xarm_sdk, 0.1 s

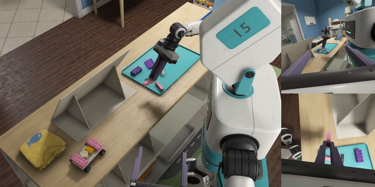R 395 -318 117, 35 35 -87, 73 -69 1, 14. L 281 225 303, 5 -100 -7, -100 -5 0, 128. Base. Camera 257 709 1099, 13 -67 -73, -98 -20 0
right.set_servo_cartesian([394.5, -318.0, 117.5, 179.1, -29.8, 47.1])
right.set_gripper_position(95)
left.set_servo_cartesian([281.0, 224.6, 303.5, 178.5, -85.9, -85.7])
left.set_gripper_position(850)
base.move(0.0, 0.0, 0.0)

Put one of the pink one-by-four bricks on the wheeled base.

right.set_servo_cartesian([407.5, -254.6, 116.4, 179.6, -30.1, 50.3])
right.set_gripper_position(0)
left.set_servo_cartesian([281.1, 224.8, 303.0, 177.6, -86.0, -85.0])
